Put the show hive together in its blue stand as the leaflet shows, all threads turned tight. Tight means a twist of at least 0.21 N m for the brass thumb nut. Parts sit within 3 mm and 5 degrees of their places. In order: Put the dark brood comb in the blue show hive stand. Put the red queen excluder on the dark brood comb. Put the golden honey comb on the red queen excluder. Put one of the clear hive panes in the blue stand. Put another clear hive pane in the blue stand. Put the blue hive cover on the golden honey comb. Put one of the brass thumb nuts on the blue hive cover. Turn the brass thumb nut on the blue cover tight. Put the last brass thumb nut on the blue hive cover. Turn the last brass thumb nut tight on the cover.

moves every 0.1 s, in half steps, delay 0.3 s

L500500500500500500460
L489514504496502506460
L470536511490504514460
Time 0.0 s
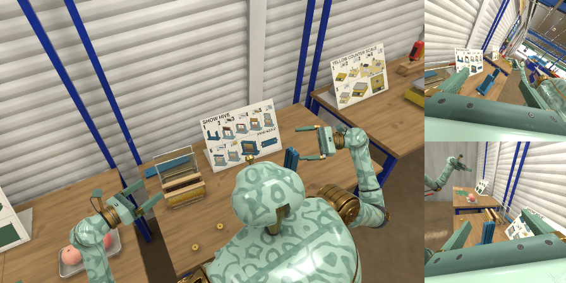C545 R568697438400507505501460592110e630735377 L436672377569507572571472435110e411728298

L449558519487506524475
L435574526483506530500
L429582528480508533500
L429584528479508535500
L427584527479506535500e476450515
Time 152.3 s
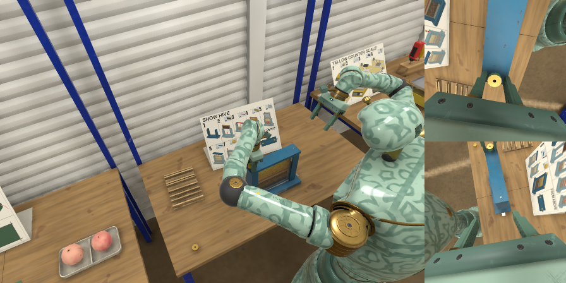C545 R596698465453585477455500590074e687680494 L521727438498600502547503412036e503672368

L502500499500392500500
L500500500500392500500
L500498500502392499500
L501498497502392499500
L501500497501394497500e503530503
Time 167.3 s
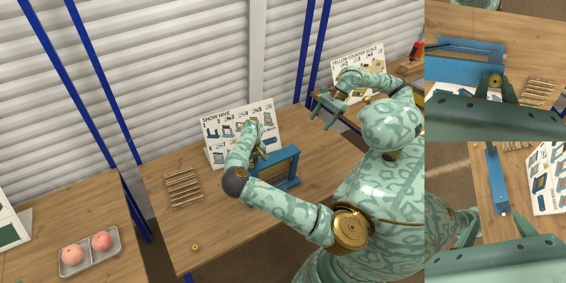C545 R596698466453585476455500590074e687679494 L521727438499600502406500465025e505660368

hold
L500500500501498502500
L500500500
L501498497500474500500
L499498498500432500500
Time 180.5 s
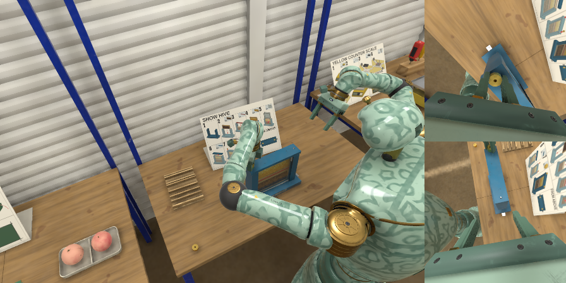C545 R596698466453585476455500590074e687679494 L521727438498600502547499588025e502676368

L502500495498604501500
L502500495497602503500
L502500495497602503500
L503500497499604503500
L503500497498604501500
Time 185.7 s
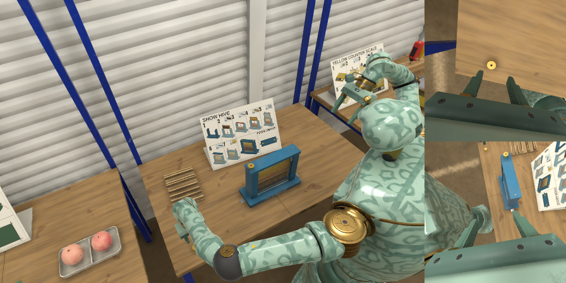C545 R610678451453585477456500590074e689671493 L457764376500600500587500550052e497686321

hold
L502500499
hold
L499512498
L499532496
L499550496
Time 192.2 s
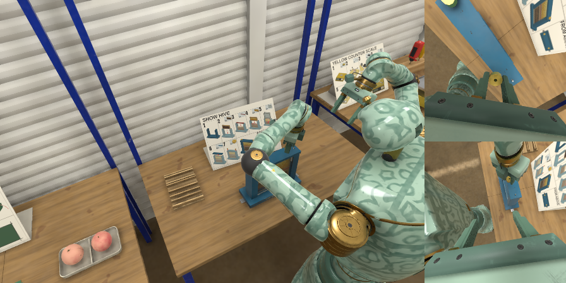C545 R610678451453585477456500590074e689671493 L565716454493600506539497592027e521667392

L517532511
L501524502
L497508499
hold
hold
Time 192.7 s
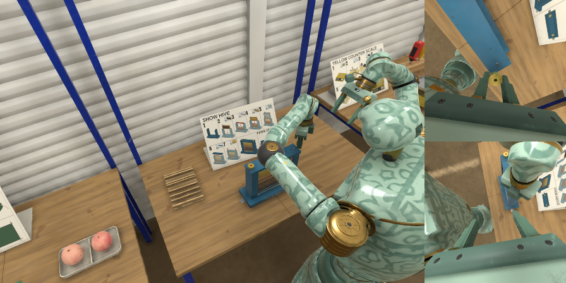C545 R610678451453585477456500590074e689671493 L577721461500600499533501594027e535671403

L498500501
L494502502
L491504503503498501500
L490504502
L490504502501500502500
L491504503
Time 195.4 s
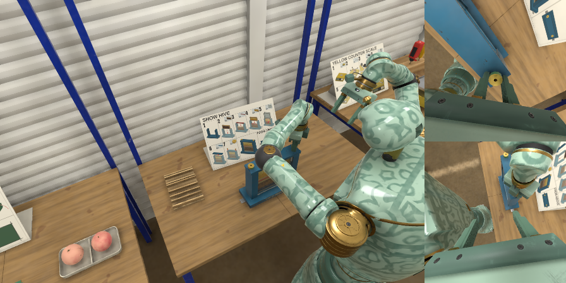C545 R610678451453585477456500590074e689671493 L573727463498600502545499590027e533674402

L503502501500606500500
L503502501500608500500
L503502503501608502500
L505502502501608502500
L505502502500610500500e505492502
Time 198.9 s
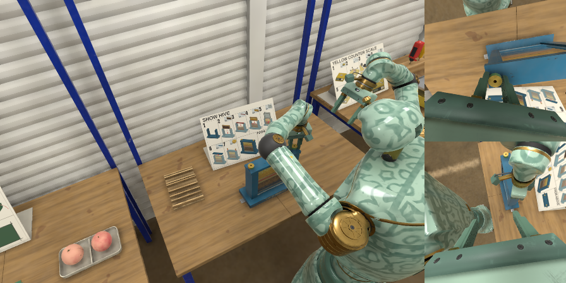C545 R610678451453585477456500590074e689671493 L572727463499600503400499493036e536661401

L504500499500454500500
L504502499500418500500
L504500499500402500500
L502500499500400500500
L500500500500398500500
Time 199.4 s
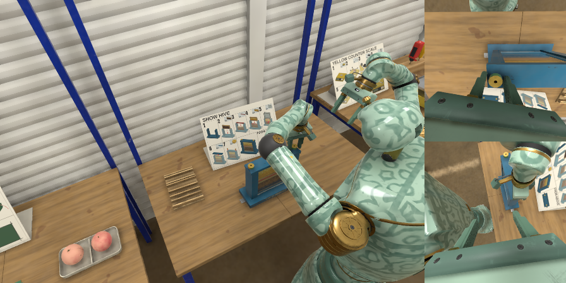C545 R610678451453585477456500590074e689671493 L573727463498600502405499469036e536661402

L499500498502398499500
L499498498502400499500
L499498498500400500500
L502500499500400500500e496514500
L502500499502400499500
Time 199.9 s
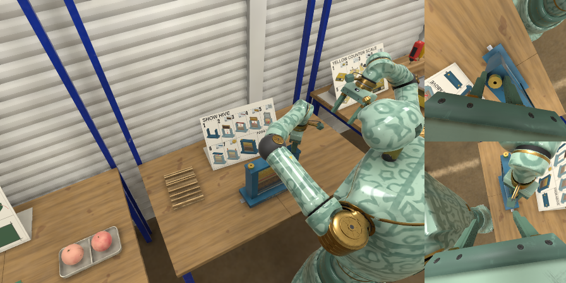C545 R610678451453585477456500590074e689671493 L573727463498600502471501404036e536662402

L500498500502400499500
L500498500502400499500
L499500498500400500500
L499500498500400500500
L500498500502400499500
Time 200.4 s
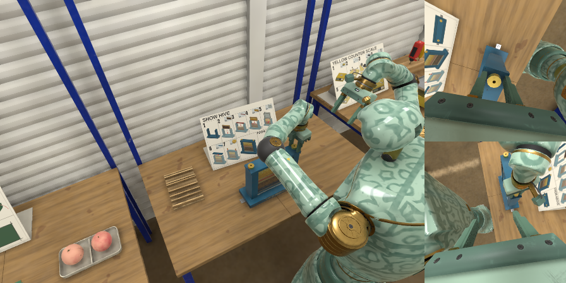C545 R610678451453585477456500590074e689671493 L573727463498600502561503421036e535665402

L502498499502398499500
L502500499500398500500e499520503
L502500499500400500500
L499500498500400500500
L499498498500400500500
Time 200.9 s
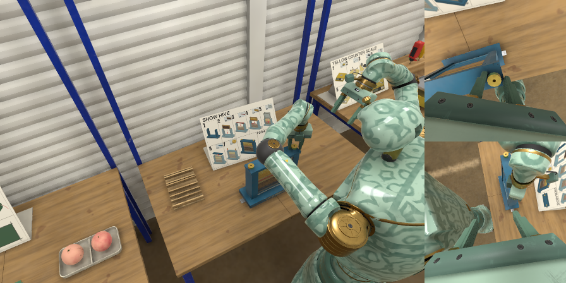C545 R610678451453585477456500590074e689671493 L573727463498600502599502514036e534668402

L500498500502400499500
L500500500502400499500
L500500500500400500500
L501500497500400500500
L502498499502400499500
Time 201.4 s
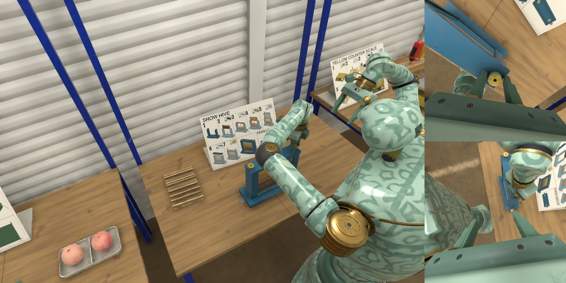C545 R610678451453585477456500590074e689671493 L573727463498600502554499584036e534672402

L499498498500400500500
L499500498499400498500e501526502
L500500500500406500500
L500500500500428500500
L500498500500456500500
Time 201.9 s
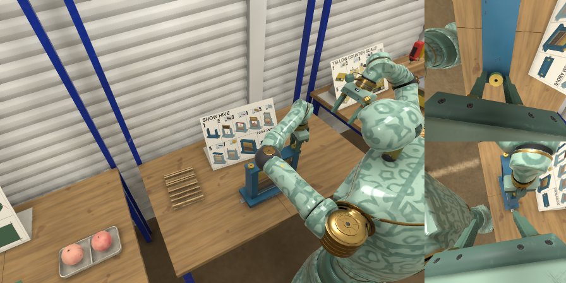C545 R610678451453585477456500590074e689671493 L573727463498600502463498593036e533676403

L500498500500480500500
hold
hold
L500500500500500500464
hold
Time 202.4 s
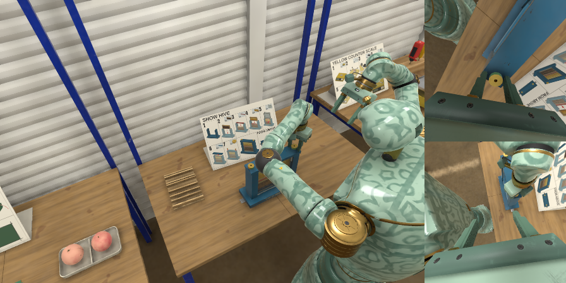C545 R610678451453585477456500590074e689671493 L573727463498600501424498565036e534679403

hold
hold
hold
L501500497500516500500
L501500497500542500500
L501500497500568500500
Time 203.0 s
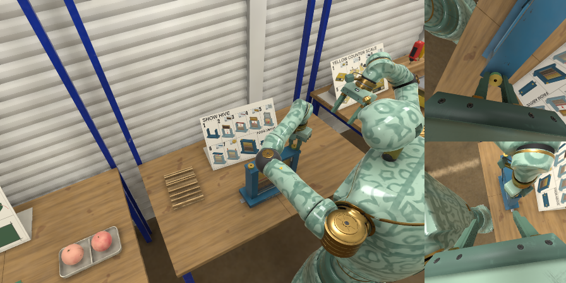C545 R610678451453585477456500590074e689671493 L573727463498600501424498565025e534679403

L501500497500588500500
L501500497501598502500
L501500497501602502500
L500500500501602502500
L500500500501602502500
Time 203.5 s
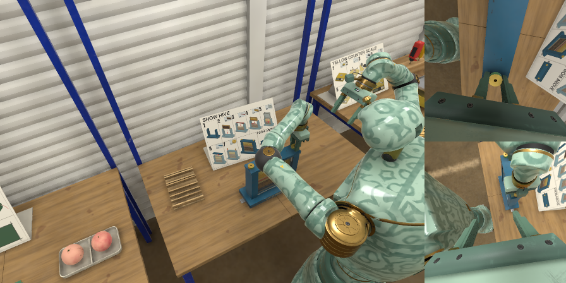C545 R610678451453585477456500590074e689671493 L573727463498600502471498596025e533677403

L500500500501602502500
L500500500501602502500e503490503
L500500500501602502500
L501500502501602502500
L503500501499602503500
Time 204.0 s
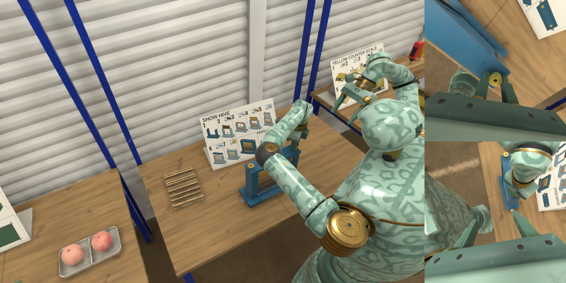C545 R610678451453585477456500590074e689671493 L573727463498600502570500571025e534671402

L503500501499602503500
L503500501501602502500
L503500501500602500500
L504500500498602501500
L505500502501602502500
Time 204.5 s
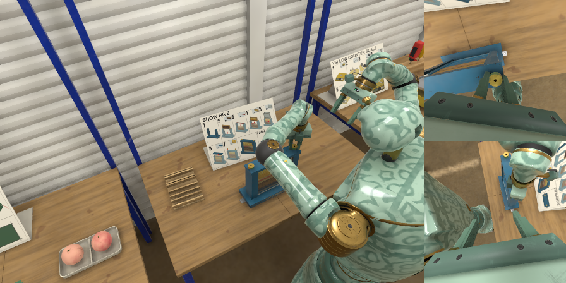C545 R610678451453585477456500590074e689671493 L572727463498600502600502492025e534668402

L505500502501602502500
L506500500501602502500e503498501
L506500500500602500500
L506500500500602500500
L506500500500602500500
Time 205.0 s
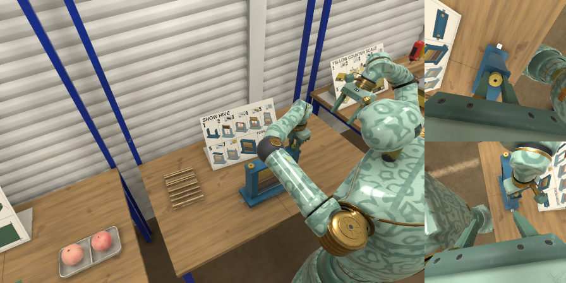C545 R610678451453585477456500590074e689671493 L572727463498600502550503414025e535664402

L506500500498602501500
L508500497498602501500
L508500497498602501500
L508500497498602501500
L507500495498602501500
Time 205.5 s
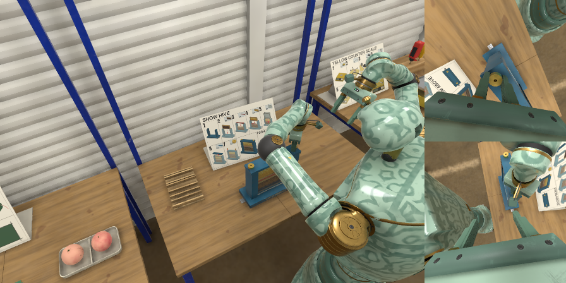C545 R610678451453585477456500590074e689671493 L572727464498600502458501409025e536662402

L505500496498592501500
L505500496498574501500
L505500496498548501500
L505500496499520503500
hold
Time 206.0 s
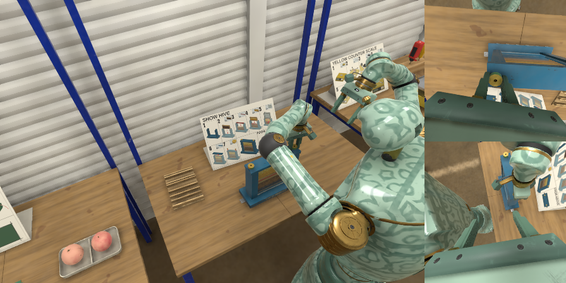C545 R610678451453585477456500590074e689671493 L572727464499600503403499478025e536660402

L505500496498500501500
hold
L502498499500500500500
hold
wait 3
L502498499500500500511
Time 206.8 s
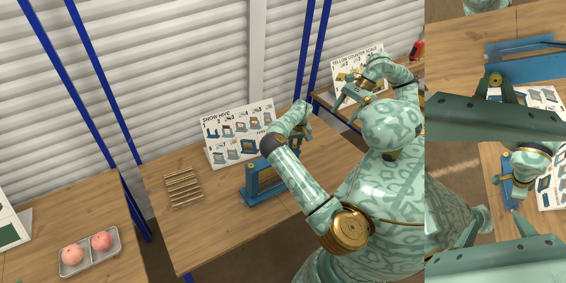C545 R610678451453585477456500590074e689671493 L572727464498600502400499493025e537660402

hold
hold
L499500498
L499500498500480500500
L501500497500440500500
L503500497500410500500
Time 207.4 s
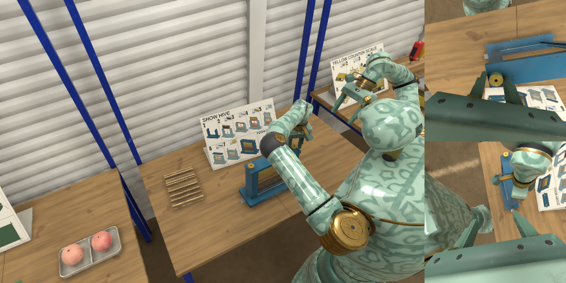C545 R610678451453585477456500590074e689671493 L573727464498600502400499493036e537660402

L503500497500400500500
L501498497502398499500
L500498500502400499500
L500498500500400500500
L500500500500400500500
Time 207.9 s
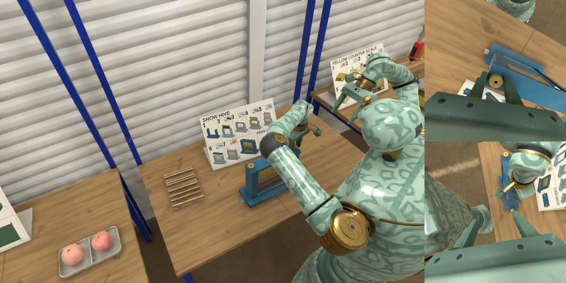C545 R610678451453585477456500590074e689671493 L573727463498600502427500432036e537660402

L500500500502400499500
L499498498502400499500
L501498497502400499500e494514500
L501500497502398499500
L500500500500398500500
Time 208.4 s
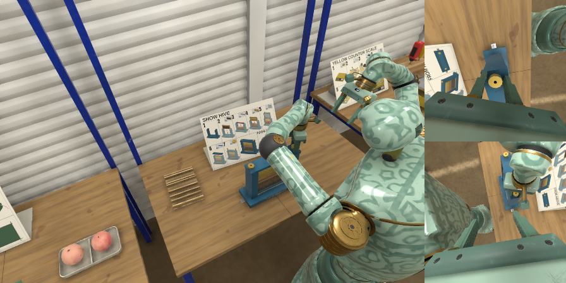C545 R610678451453585477456500590074e689671493 L573727463498600502513502401036e536662402

L500500500500400500500
L502498499502400499500
L501498497502400499500
L499500498500400500500
L500500500500400500500
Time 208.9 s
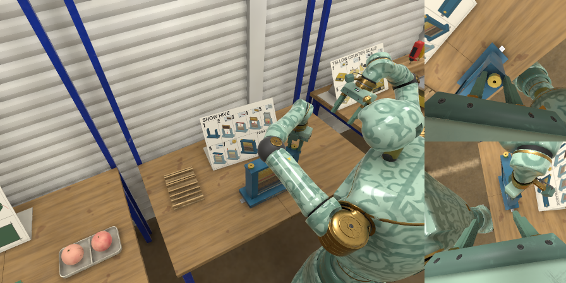C545 R610678451453585477456500590074e689671493 L573727463498600502589503454036e536665402

L502498499502400499500
L502498499502400499500
L499500498500400500500
L500500500500400500500
L500498500500400500500e496520500
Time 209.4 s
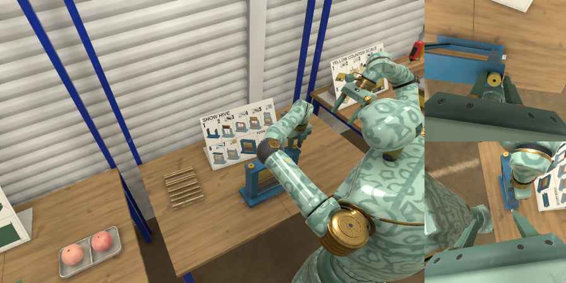C545 R610678451453585477456500590074e689671493 L573727463498600502584500554036e534668402

L500498500500400500500
L499500498500400500500
L502500499502400499500
L502500499502398499500
L500498500500398500500
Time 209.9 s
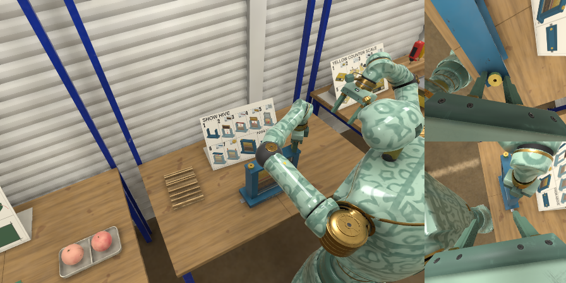C545 R610678451453585477456500590074e689671493 L573727463498600501514499599036e534671403

L499498498500412500500
L501500497500438500500
L499500498500464500500
L500500500500486500500
hold
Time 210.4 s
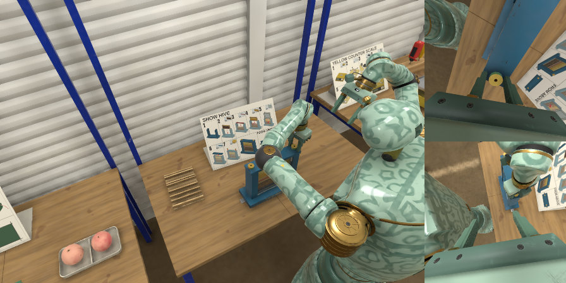C545 R610678451453585477456500590074e689671493 L573727463498600502432497573036e534675403

L502500499500500500500
hold
hold
L499498498500500500464
hold
hold
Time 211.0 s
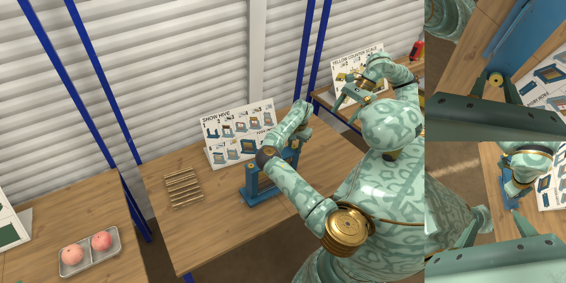C545 R610678451453585477456500590074e689671493 L573727463498600502424497565036e534676403

hold
L501498497500512500500
L501498497500536500500
L501500497500562500500
L501500497500586500500
L501500497498598501500
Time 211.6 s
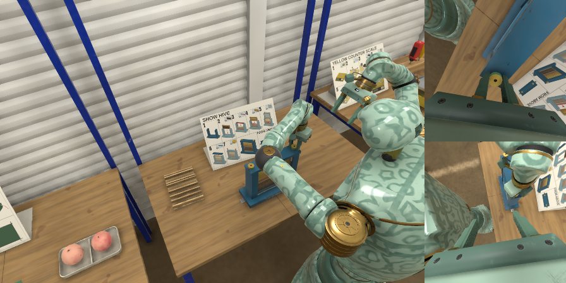C545 R610678451453585477456500590074e689671493 L573727464498600502426497568025e534676403

L501500497498602501500
L502500499498602501500
L502500499498602501500
L502500499500602500500e503492501
L500500500501600502500
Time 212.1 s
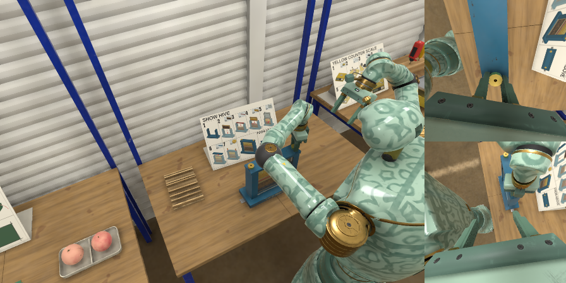C545 R610678451453585477456500590074e689671493 L573727463498600502497498600025e534672402

L500500500499600503500
L503500501499602503500
L503500501498602501500
L503500501500602500500
L503500501501602502500
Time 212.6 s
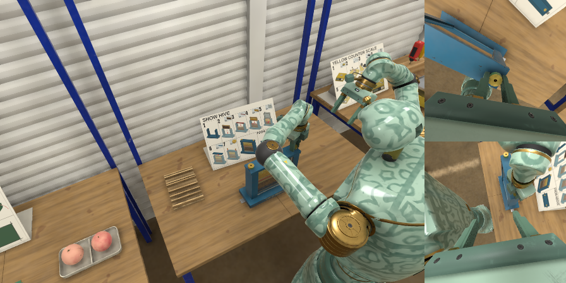C545 R610678451453585477456500590074e689671493 L573727463498600502580500560025e534668402

L503500501501602502500
L505500502501602502500
L505500502501604502500
L505500502501604502500
L507500502501602502500e506498504
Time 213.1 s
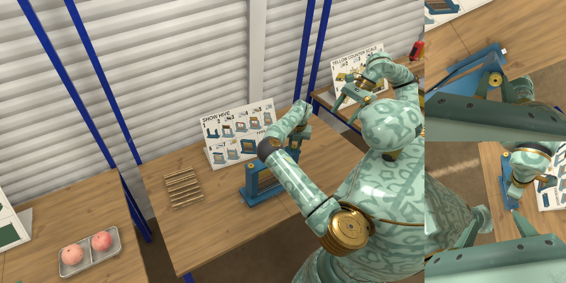C545 R610678451453585477456500590074e689671493 L572727463498600502591502459025e535664402

L506500500501602502500
L506500500500602500500
L506500500498602501500
L508500499498602501500
L508500499498602501500
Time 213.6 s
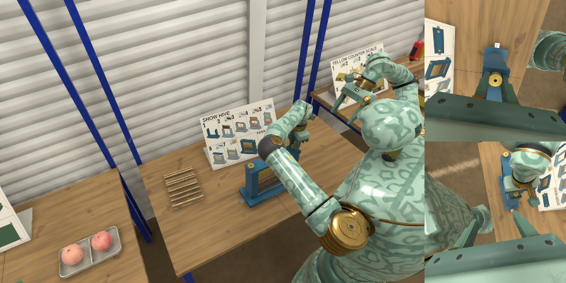C545 R610678451453585477456500590074e689671493 L572727463498600502527503404025e536662402

L508500497498602501500
L508500497498602501500
L508500497498602501500
L507500495498596501500
L505500496498578501500
